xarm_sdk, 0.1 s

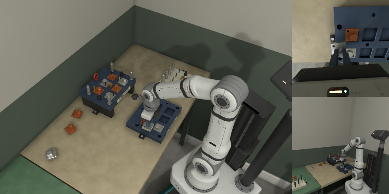R 129 -321 99, 0 1 -100, -89 -45 -1, 13. Base. Camera 651 253 1142, -44 -51 -74, -79 61 4
arm.set_servo_cartesian([128.9, -321.4, 98.8, -179.6, 0.1, -63.4])
arm.set_gripper_position(100)
base.move(0.0, 0.0, 0.0)

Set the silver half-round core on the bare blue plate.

arm.set_servo_cartesian([71.4, -331.7, 101.6, -180.2, -0.1, -64.9])
arm.set_gripper_position(1)
base.move(-0.1, 0.0, 0.0)
